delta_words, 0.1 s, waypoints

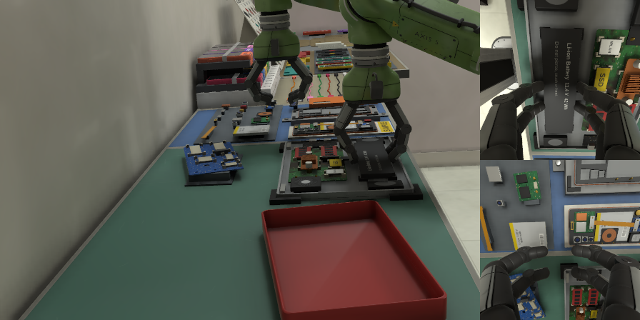R 62 248 1206, 0 100 0, 99 0 -12, 32, tips 18 -24 131, 18 24 131, -18 24 131, -18 -24 131. L 200 299 977, 0 100 0, -99 0 12, 46, tips 18 31 146, 18 -31 146, -18 -31 146, -18 31 146. Base. Camera 324, -2 29 96, 100 8 0

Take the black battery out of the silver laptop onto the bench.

R down 1 open 1t500500500i500500500m500500500r500500500 L left 9 up 26 near 9 tipaway 0 close 15t500486496i500520494m500520494r500480494 B500500500
